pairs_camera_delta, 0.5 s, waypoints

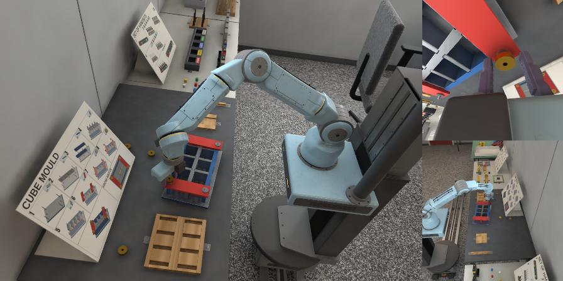R -131 120 1033, -8 69 72, -64 51 -57, 38. Base. Camera 928, 10 -69 -71

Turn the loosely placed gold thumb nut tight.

position x=-15 y=-3 z=+1 rotation rx=+3.8 ry=-35.1 rz=-36.0 grip=-8 | base forward=+0 left=+0 turn_left=+0.0
